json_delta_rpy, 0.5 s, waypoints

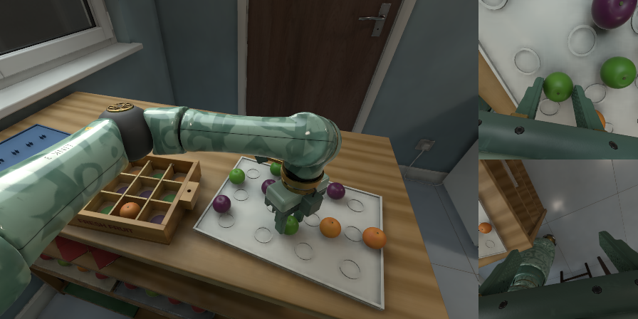R 542 -384 303, 0 0 -100, 0 -100 0, 110. L 495 66 41, 0 0 -100, 86 -51 0, 41. Base. Head 26 41. Camera 197 37 456, 68 33 -66, 44 -90 0

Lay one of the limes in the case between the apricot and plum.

{"right": {"position": {"x": 0.3, "y": 0.0, "z": -0.1}}, "left": {"position": {"x": -0.2, "y": 0.8, "z": 26.0}, "rotation": {"roll": -0.4, "pitch": -0.4, "yaw": 0.0}, "grip": 0.36}, "base": {"forward": 0.0, "left": 0.4, "turn_left": 0.0}}
